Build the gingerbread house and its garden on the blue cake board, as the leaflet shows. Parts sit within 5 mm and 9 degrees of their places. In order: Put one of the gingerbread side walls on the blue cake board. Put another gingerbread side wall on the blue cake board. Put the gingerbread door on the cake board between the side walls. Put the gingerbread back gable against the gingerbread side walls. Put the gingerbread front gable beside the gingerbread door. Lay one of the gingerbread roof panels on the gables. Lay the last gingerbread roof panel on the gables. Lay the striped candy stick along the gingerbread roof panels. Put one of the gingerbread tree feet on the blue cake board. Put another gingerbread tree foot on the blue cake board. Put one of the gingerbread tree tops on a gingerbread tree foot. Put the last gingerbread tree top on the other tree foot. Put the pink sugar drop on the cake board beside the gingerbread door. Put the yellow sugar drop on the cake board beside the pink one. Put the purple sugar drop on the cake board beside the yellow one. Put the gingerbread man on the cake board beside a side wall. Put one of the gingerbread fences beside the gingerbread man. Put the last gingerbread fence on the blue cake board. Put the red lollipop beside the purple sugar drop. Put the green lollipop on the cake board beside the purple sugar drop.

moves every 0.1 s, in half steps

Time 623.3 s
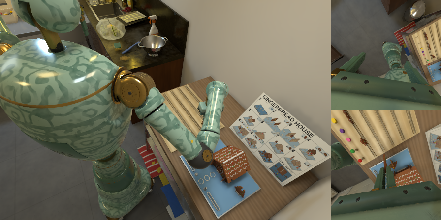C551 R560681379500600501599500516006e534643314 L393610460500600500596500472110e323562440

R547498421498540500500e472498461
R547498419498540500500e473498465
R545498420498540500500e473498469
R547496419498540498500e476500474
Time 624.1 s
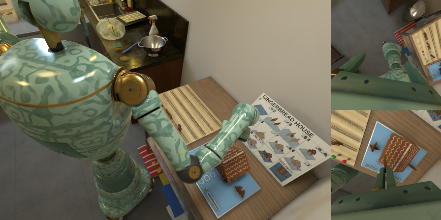C551 R580680346500600501592501460006e525642302 L393610460500600500596500472110e323562440

R545498420498540498500e495498493
R547496419498540500500e500498498
R547496421498540500500
R547498421498540498500
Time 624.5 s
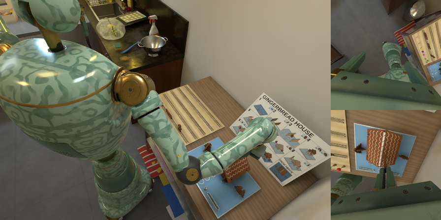C551 R589679329499600500576501435006e525641301 L393610460500600500596500472110e323562440

R547502419498540498500
R544516422500538498500
R541532429500536498500
R533552442498528498500
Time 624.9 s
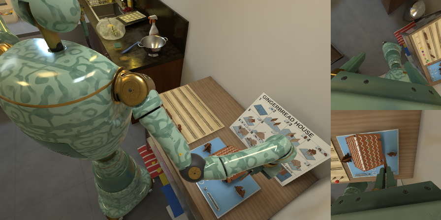C551 R598683313499600501556501417006e528640303 L393610460500600500596500472110e323562440

R523564461498520498500
R512562479
R504552491498504498500
R501532496
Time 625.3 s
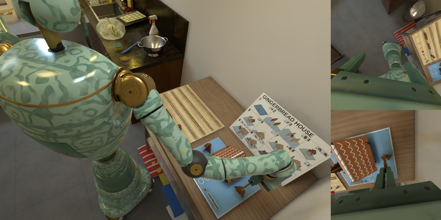C551 R601695307499600500548500412006e529643307 L393610460500600500596500472110e323562440

R500514498
hold
hold
R500500500
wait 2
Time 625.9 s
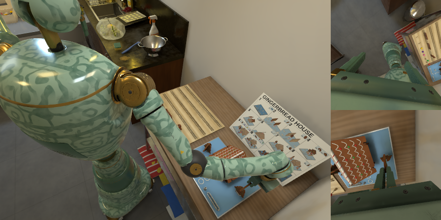C551 R601697307500600499548500412006e529643308 L393610460500600500596500472110e323562440

hold
R498508498
R498516498500502500500
R498518498
R500516498
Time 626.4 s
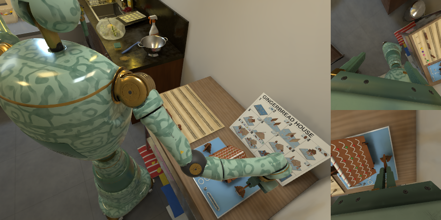C551 R601700307500600499547500412006e529644308 L393610460500600500596500472110e323562440

R500520500
R500522500
R498524500
R498524500500500498500
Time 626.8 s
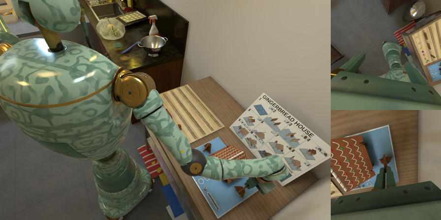C551 R601704307500600499547500412006e529645310 L393610460500600500596500472110e323562440

R500520500
R500514500
R500510500
R500510500
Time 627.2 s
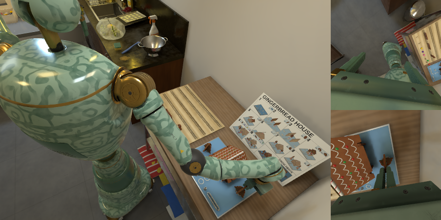C551 R601708307500600499547499412006e529646310 L393610460500600500596500472110e323562440

R500516500
R500524500
R500524500
R500520498
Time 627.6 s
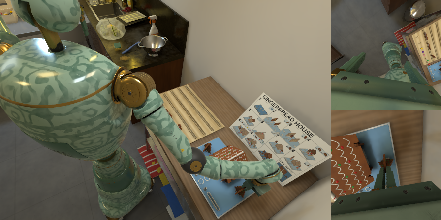C551 R601713307500600499547499412006e529646312 L393610460500600500596500472110e323562440

R500514500
R500508500
R500504500
hold
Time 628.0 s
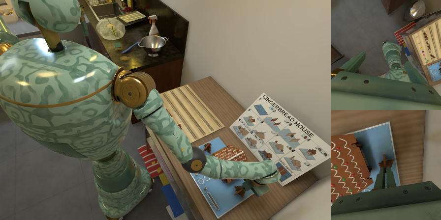C551 R601715307500600499547499412006e530647313 L393610460500600500596500472110e323562440

R500502498
hold
R500500500
hold
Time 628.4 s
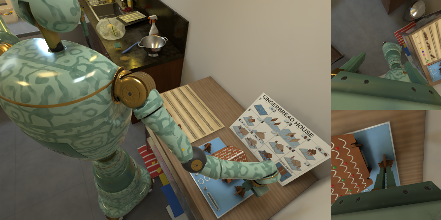C551 R601715307500600499547499412006e530647313 L393610460500600500596500472110e323562440

hold
R498500500500500500512
hold
hold
hold
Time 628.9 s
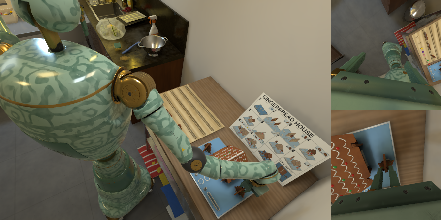C551 R601715307500600499547499412018e530647313 L393610460500600500596500472110e323562440

R500496500
R500484498
R500470498
R500452500
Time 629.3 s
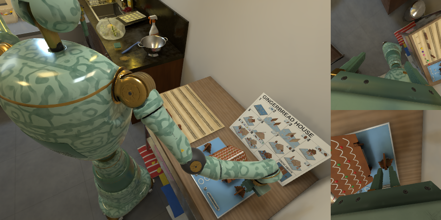C551 R601711307500600499547499412018e529646311 L393610460500600500596500472110e323562440

R500444502
R500450500e501496494
R500462500
R500480500
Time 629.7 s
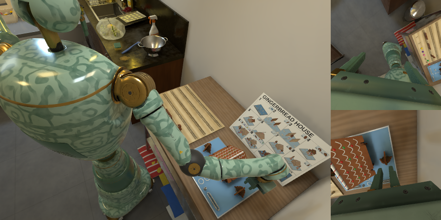C551 R601701307501600499547499412018e528645309 L393610460500600500596500472110e323562440

R500492500
hold
hold
hold
R500500500 B497505500
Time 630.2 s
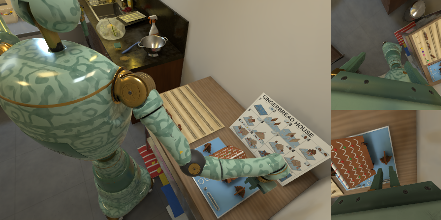C551 R601701307500600499547499412018e528645309 L393610460500600500596500472110e323562440

B493514500
B489523499
B485530499
B483534499
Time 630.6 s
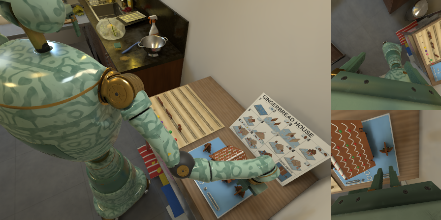C551 R589701304500600499547499412018e519645307 L381610458500600500596500472110e313562438

B483535499
B485532498
B488526499
B492517500
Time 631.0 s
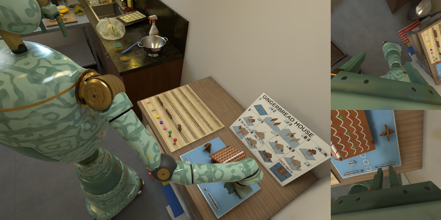C551 R575701302501600499546499411018e504645305 L367610456500600500596500472110e299562436

hold
hold
hold
hold
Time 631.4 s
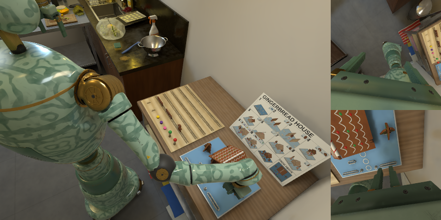C551 R575702302500600499546499411018e502645304 L368610456500600500596500472110e297562436

hold
hold
hold
hold
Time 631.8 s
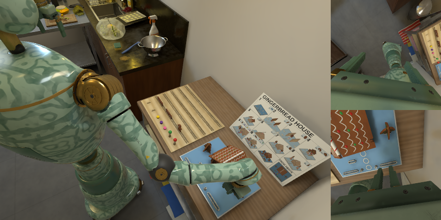C551 R575701302500600499546499411018e502645304 L367610456500600500596500472110e297562436

hold
hold
R496496503500500500518
R490486512502494500500
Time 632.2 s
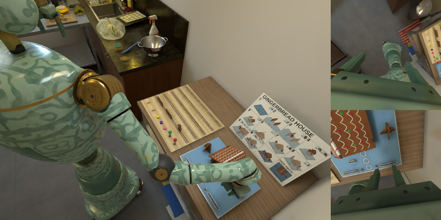C551 R574701302500600499547499412036e502645304 L367610456500600500596500472110e297562436

R479478527504486499500
R461484551507478496500
R447494570509470496500
R438500580511466496500
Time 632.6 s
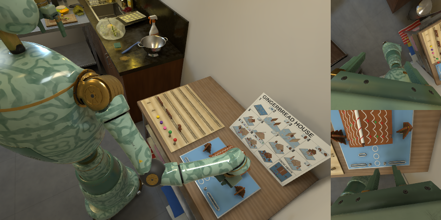C551 R566698314503600504562501421036e494650302 L367610456500600500596500472110e297562436

R437502582514464497500
R437504582514462497500
R439504584514462497500e458530506
R437502584514464497500e461528510
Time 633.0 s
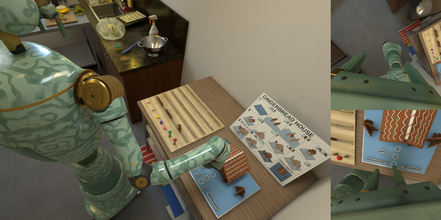C551 R553698331504599514581505441036e484656301 L367610456500600500596500472110e297562436

R437502584514464497500e463524509
R437502584513464495500e465522511
R437502582513464495500e468522513
R435500582512464498500e471522516
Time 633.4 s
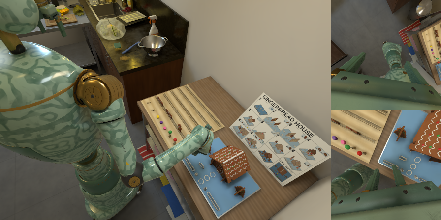C551 R540699349503597523593506464036e477661304 L367610456500600500596500472110e297562436

R435502582512462498500
R435502584513462495500
R437500582513464495500
R437500582514464497500e479522527
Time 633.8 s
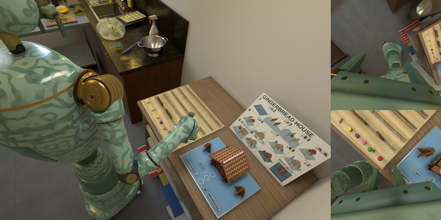C551 R527699366499595531599504491036e472665308 L367610456500600500596500472110e297562436

R437504582512464498500e478524535
R439512582511466496500e475524540
R442522579511470496500e472524542
R453536571510476498500e468524545
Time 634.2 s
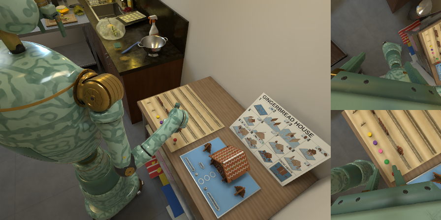C551 R515703384494592538599501515036e467670316 L367610456500600500596500472110e297562436

R463548560506482499500e469522547
R473556548504488497500e468518543
R481560538504494497500e471516536
R488562533502498500500e476512533
